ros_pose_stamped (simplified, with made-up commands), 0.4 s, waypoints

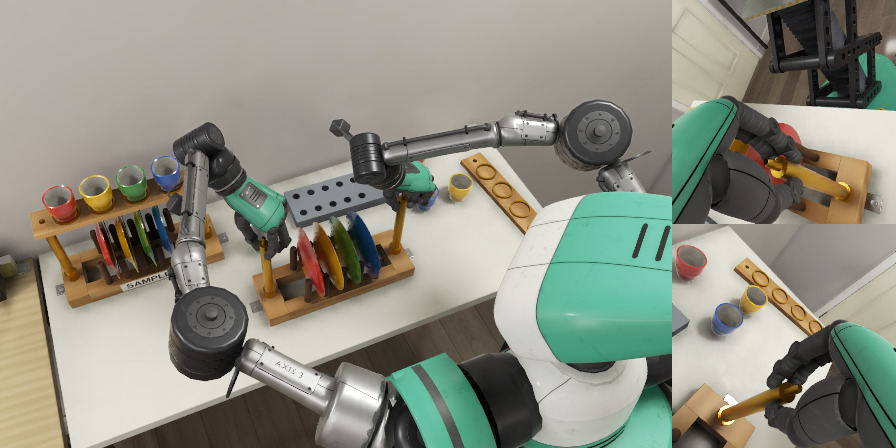R 478 18 1028, 0 0 -100, 20 -98 0, 10, tips 15 35 124, 24 59 126, 6 60 125, -10 43 56, -22 42 51. L 481 287 1025, -1 -1 -100, 74 68 -1, 9, tips 16 -35 123, 25 -60 126, 6 -59 125, -10 -43 56, -22 -42 51. Base. Camera -158 435 1946, 55 -25 -80, -39 -92 2
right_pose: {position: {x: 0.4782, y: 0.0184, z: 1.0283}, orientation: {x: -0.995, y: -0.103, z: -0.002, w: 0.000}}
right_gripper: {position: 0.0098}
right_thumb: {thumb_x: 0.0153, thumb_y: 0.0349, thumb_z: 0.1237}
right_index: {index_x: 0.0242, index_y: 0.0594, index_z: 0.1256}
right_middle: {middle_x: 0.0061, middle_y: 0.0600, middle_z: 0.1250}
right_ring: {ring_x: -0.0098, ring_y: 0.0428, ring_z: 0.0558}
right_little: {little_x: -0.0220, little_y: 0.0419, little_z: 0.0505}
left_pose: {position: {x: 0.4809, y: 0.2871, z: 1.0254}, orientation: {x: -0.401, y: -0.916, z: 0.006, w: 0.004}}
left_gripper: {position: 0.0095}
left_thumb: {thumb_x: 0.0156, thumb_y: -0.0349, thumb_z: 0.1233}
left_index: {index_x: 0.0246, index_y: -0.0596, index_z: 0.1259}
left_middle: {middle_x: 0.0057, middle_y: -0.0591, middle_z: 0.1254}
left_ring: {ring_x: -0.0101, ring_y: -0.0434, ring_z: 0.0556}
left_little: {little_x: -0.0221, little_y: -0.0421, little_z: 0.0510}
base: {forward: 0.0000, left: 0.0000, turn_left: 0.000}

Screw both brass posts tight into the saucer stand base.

right_pose: {position: {x: 0.4778, y: 0.0171, z: 1.0290}, orientation: {x: -0.914, y: -0.405, z: -0.001, w: 0.001}}
right_gripper: {position: 0.0141}
right_thumb: {thumb_x: 0.0147, thumb_y: 0.0324, thumb_z: 0.1241}
right_index: {index_x: 0.0245, index_y: 0.0622, index_z: 0.1254}
right_middle: {middle_x: 0.0060, middle_y: 0.0628, middle_z: 0.1252}
right_ring: {ring_x: -0.0099, ring_y: 0.0430, ring_z: 0.0557}
right_little: {little_x: -0.0213, little_y: 0.0411, little_z: 0.0512}
left_pose: {position: {x: 0.4806, y: 0.2879, z: 1.0272}, orientation: {x: -0.110, y: -0.994, z: 0.001, w: 0.004}}
left_gripper: {position: 0.0140}
left_thumb: {thumb_x: 0.0153, thumb_y: -0.0323, thumb_z: 0.1234}
left_index: {index_x: 0.0246, index_y: -0.0626, index_z: 0.1259}
left_middle: {middle_x: 0.0057, middle_y: -0.0610, middle_z: 0.1257}
left_ring: {ring_x: -0.0102, ring_y: -0.0436, ring_z: 0.0554}
left_little: {little_x: -0.0215, little_y: -0.0417, little_z: 0.0511}
base: {forward: 0.0000, left: -0.0001, turn_left: 0.000}
